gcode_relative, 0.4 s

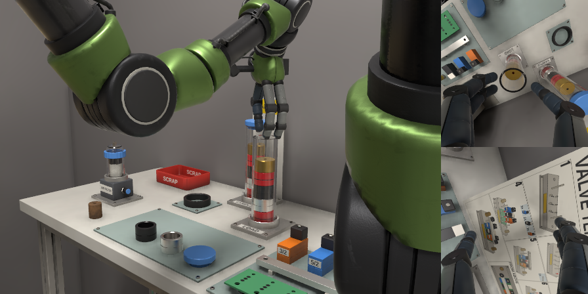R 618 -93 173, 72 10 -69, 69 -28 67, 126, tips 0 -75 146, 12 74 147, -12 74 147. L 661 177 202, 0 0 -100, 64 77 0, 55, tips 0 36 145, 12 -36 146, -12 -36 147. Camera -72 -238 335, 80 57 -20, 58 -81 0

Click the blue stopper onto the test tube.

T2 G91 G1 X-4.9 Y-0.1 Z7.3 A0.0 B0.0 C0.0 S60.6
T2 M100 (thumb) 0.0 0.9 0.0
